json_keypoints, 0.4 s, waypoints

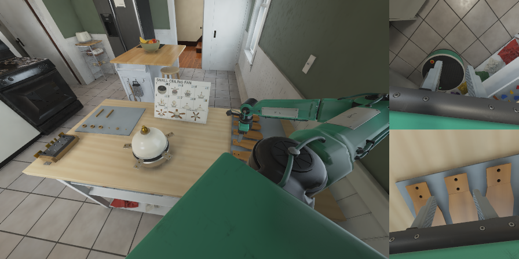R 270 -633 94, 0 0 -100, 46 -89 0, 65. L 245 554 299, 0 1 -100, 94 -35 0, 42. Base. Head -47 45. Camera 106 -60 677, 48 -52 -71, -73 -68 0
{"right": {"points": [270.0, -632.6, 213.6, 250.1, -594.9, 93.6, 289.0, -670.3, 93.5]}, "left": {"points": [245.2, 553.7, 419.1, 274.3, 543.6, 299.1, 216.3, 565.2, 299.2]}, "base": [0.0, 0.0, 0.000], "head": [-0.821, 0.786]}

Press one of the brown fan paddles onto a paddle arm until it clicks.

{"right": {"points": [273.1, -639.1, 194.0, 252.0, -602.9, 73.8, 294.3, -676.5, 74.2]}, "left": {"points": [245.1, 553.9, 419.3, 274.3, 543.8, 299.3, 216.2, 565.4, 299.3]}, "base": [-0.1, -0.2, 0.000]}
